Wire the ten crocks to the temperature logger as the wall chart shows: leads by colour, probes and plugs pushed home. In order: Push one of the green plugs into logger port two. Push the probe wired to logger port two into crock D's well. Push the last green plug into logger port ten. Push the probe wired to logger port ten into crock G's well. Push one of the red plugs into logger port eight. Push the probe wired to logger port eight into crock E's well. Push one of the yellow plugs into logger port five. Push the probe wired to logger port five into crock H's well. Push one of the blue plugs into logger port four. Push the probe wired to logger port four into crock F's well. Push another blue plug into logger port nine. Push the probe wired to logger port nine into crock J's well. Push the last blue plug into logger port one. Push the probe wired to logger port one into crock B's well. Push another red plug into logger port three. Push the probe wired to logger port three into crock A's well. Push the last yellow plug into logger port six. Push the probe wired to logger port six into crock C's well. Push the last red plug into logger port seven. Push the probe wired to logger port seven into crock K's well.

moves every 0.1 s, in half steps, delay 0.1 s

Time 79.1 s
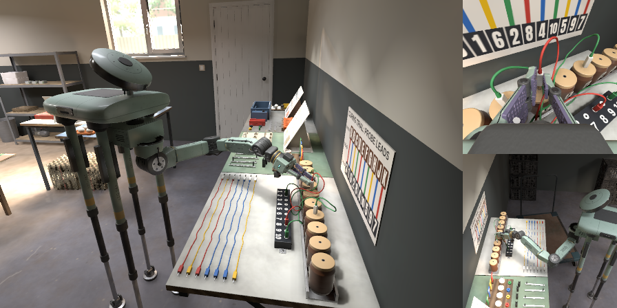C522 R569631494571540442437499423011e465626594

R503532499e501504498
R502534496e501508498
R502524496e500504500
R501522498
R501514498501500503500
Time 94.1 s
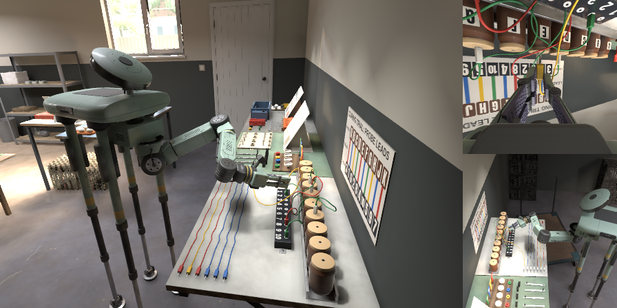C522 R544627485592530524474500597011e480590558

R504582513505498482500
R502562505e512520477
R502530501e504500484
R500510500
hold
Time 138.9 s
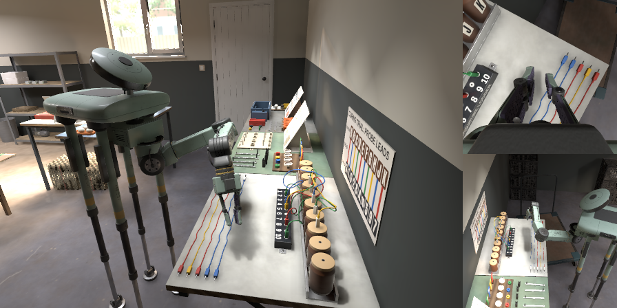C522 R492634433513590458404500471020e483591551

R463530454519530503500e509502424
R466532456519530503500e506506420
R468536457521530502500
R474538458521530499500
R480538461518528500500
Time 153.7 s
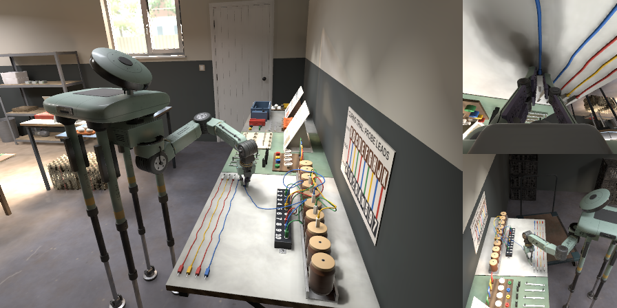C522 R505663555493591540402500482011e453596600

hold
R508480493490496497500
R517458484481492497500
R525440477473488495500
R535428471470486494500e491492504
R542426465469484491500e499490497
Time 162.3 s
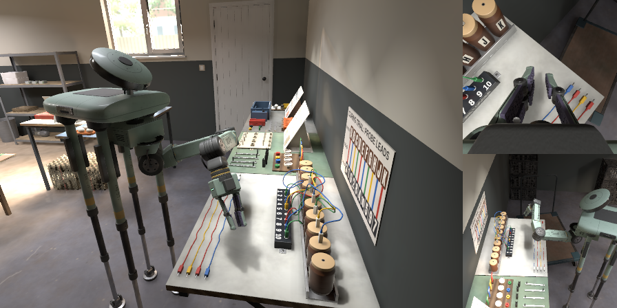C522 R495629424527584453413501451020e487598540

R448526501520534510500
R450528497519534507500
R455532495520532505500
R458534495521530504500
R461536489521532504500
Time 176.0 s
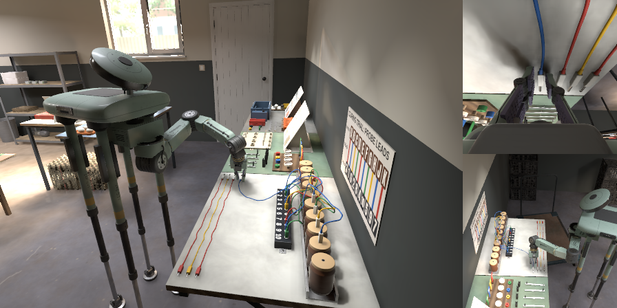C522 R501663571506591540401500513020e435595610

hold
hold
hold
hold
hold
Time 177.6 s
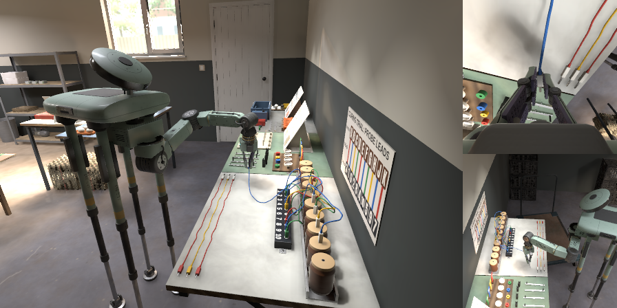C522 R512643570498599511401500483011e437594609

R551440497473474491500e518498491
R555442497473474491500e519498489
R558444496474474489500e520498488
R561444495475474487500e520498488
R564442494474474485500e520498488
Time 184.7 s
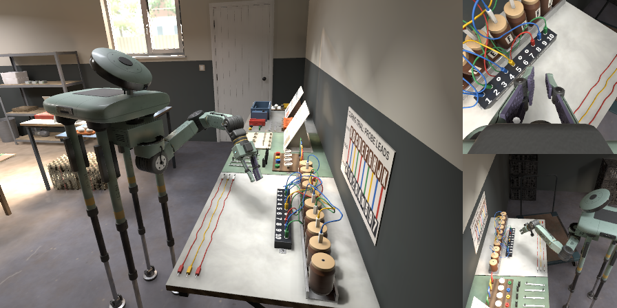C522 R514626494532578446414500449020e446593604

R439512411513518506500
R439514411513518506500e567496438
R439514409513520506500e574508430
R441516412513520506500e573514422
R439518411513520505500e566502413
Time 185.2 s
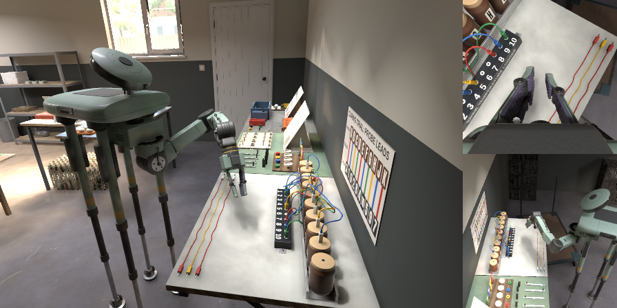C522 R497629469518586452406500466020e463589588

R441520412513520505500e556492407
R439520411514520503500e557504396
R441524412514520503500e552512392
R441526412514520503500e539498387
R441528412515522501500
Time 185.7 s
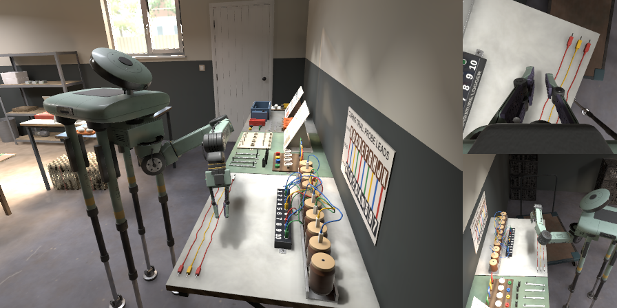C522 R481635445506592462401500484020e479590561

R444532416518524500500e529520376
R447538418518526500500
R453544420520528501500
R463542435519526498500
R480534456514520498500
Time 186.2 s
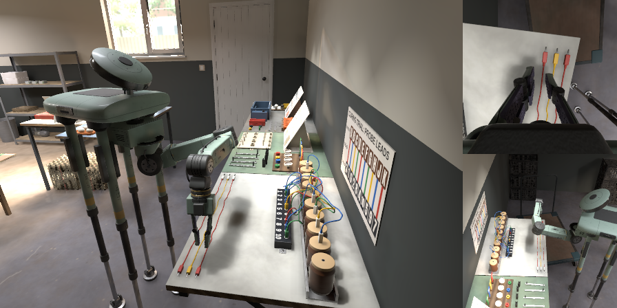C522 R467647421498598481401500510020e485594521

R491520478508512497500
R497508492503506499500
hold
R500500500
hold
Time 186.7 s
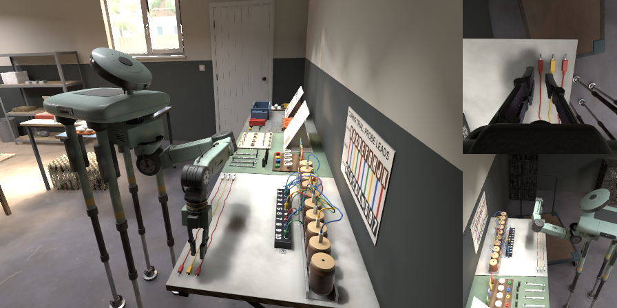C522 R466649418497599485401500516020e485595515

R500518500
R501550498e504516500
R499566497e505522498
R498560499
R500540500
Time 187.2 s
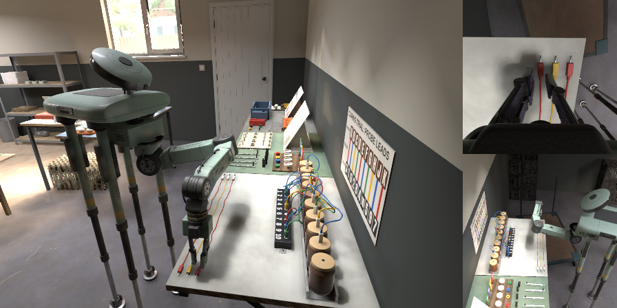C522 R465660417497599485401500516020e486598515

R500522500
R500512500
hold
R500502500500500500480
hold
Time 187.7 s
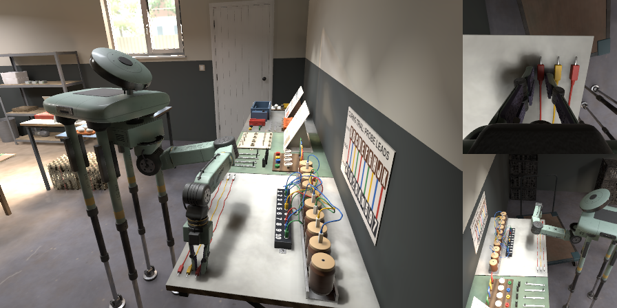C522 R465664417497599485401500516020e486601515

hold
hold
hold
hold
hold
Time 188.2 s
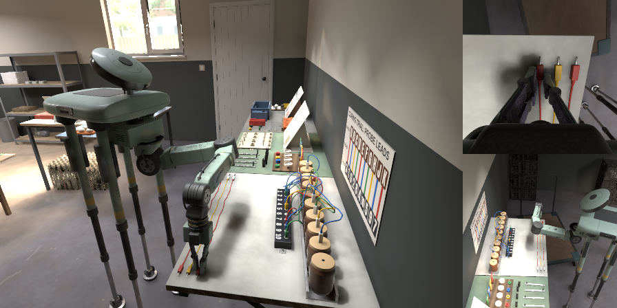C522 R465664417497599485401500516011e486601515

hold
R504480502500508500500
R506460505501520498500
R513440509504528497500e496476504
R518430513505534498500e493470501
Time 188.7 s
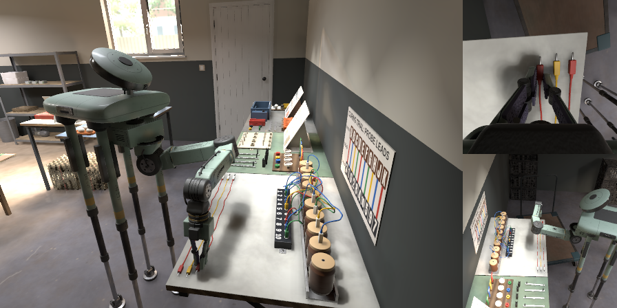C522 R466659418497599485403501526011e486600515

R527426518508536497500e492470503
R531426522509538496500e492470503
R537428530512538495500e492470503
R541434534513534493500e491468504
R549436540513534491500e489468508
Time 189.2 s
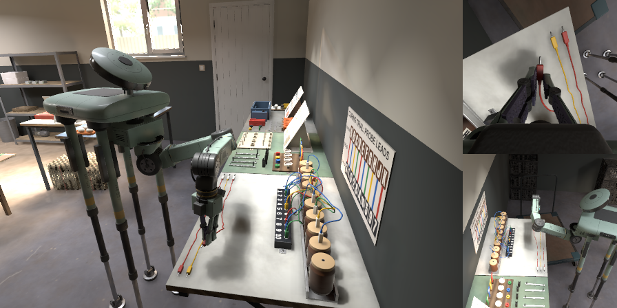C522 R474639424496600494418500557011e484592516

R553438547513534487500e489466512
R557444551514532485500e489466517
R562448556515530483500e489466521
R565452562517528479500e490468529
R568458565516526477500e491470536
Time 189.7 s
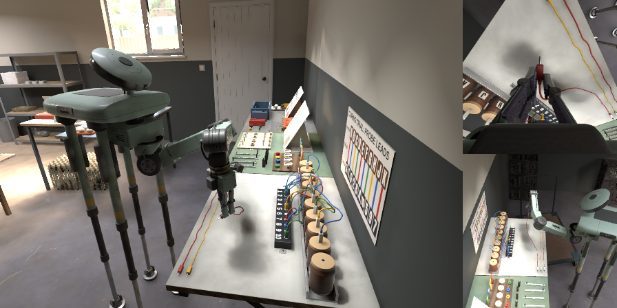C522 R490623438509599507438500579011e482584521

R570462569517524475500e489470544
R573466573515522474500e488472550
R571474572514520471500e487476556
R572480574515520470500e486480563
R570484575515516470500e486484564
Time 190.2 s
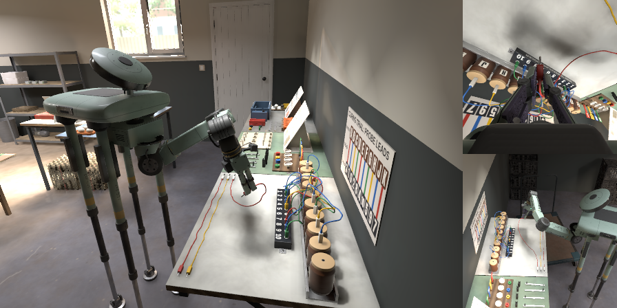C522 R509614458536592516457501590011e479576534

R568490574513514469500
R566496574513514466500e496516570
R564500573511512465500e496522570
R561508571511508465500e490516569
R558512572512508463500e495532567
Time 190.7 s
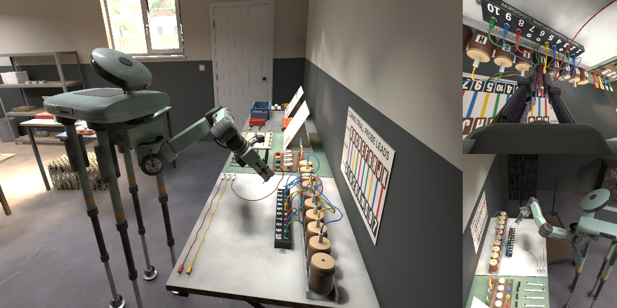C522 R527612478564574520469501595011e476577553

R553520567512506463500e496538565
R551526564509504464500
R546532559509504464500
R543542557510502462500e495538546
R537554552510500462500e504554536
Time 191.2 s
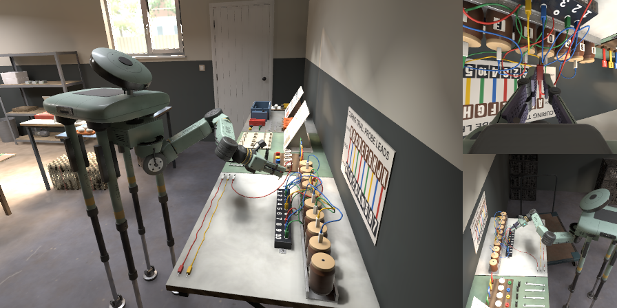C522 R541619496585547523474500597011e473584570

R532568547509500464500e506554528
R524582537510500467500
R516590526507498472500
R507580513505498482500
R502560505
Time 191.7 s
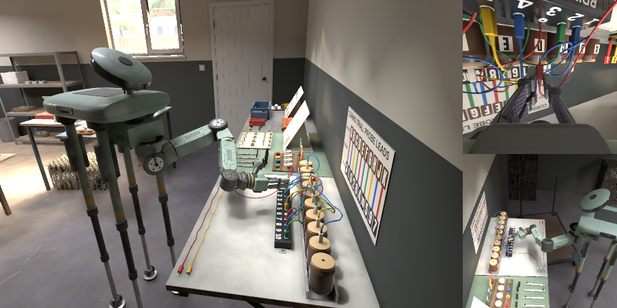C522 R548640506595518526473500596011e476598575

R499530502
R500510500500500500500
hold
hold
R499516502498500499500
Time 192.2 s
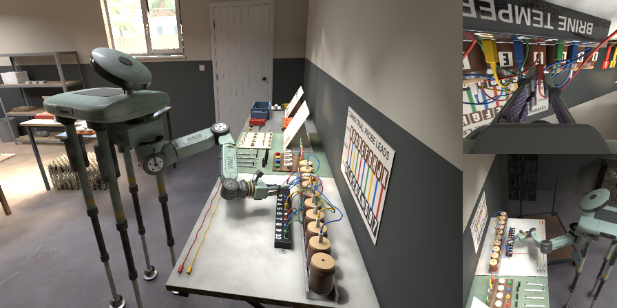C522 R548646507595516527473500596011e478603573

R500532504496500498500
R501532503
R500522500
R500520500499500502500
R502520501500500504500
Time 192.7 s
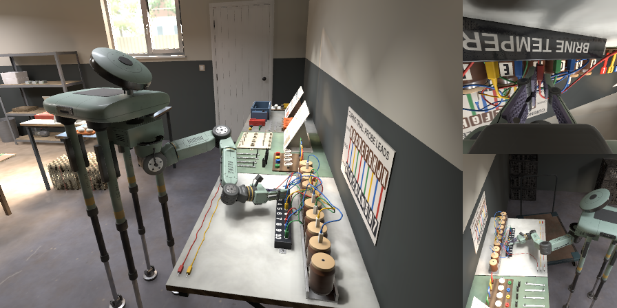C522 R548652507595515526473502596011e479607573

R502526501
R502528501498500504500
R502526501
R502516501500500504500
R500506500501500503500
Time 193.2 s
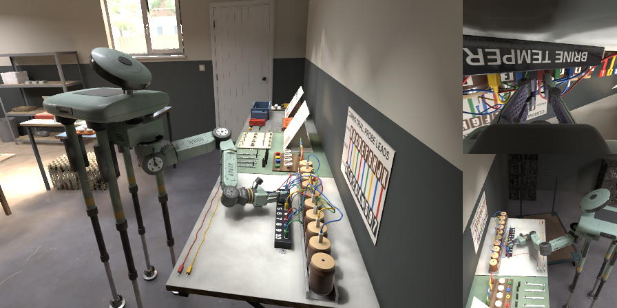C522 R548655507595515526473502596011e479609573

R500498500502500501500
R500496500
R500496500500500500500
hold
hold
R500496500501500498510
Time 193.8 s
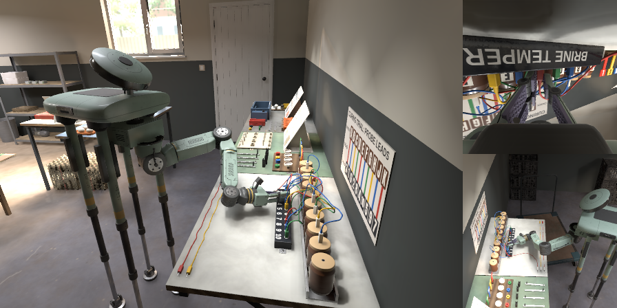C522 R548655507595516527473501596011e479609573

R500496500501500498509
hold
hold
hold
hold
R488498496
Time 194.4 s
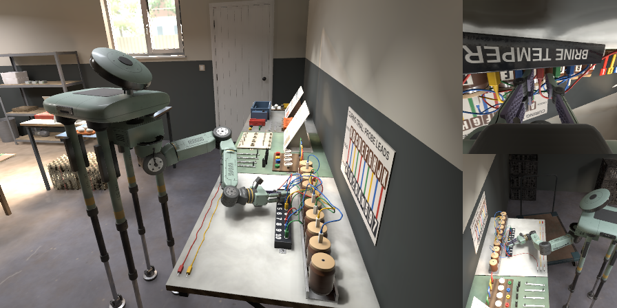C522 R548654507595515527473501596021e479608573

R471496492
R448492487
R433486482e505494489
R439476487498498508500e501488489
R463464502497492519500
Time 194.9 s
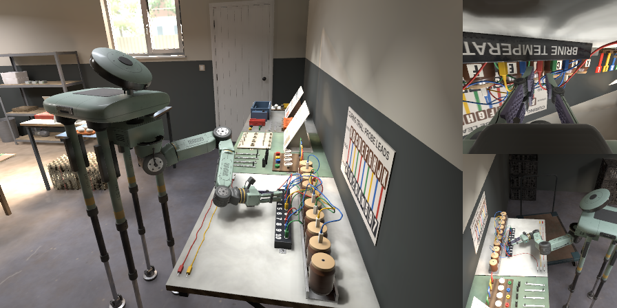C522 R537652504595515526473501596020e480608571

R483458521495488529500
R489454535490486533500e472456533
R490456546488484532500e466448537
R490458555487482529500e462456539
R487464561487482529500e455454545
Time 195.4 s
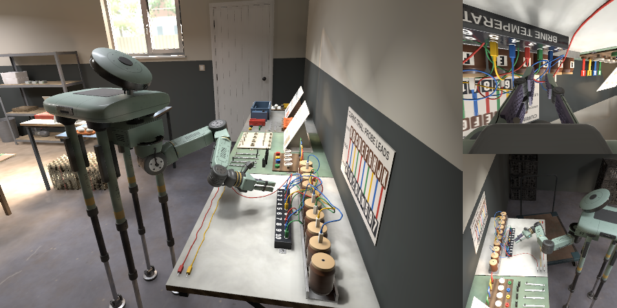C522 R531641510585540534463500593020e474599578

R484468568487480531500e452460545
R481474573486480529500
R477482576485478526500
R471488580485476526500e449490548
R466494581484476523500e440474544
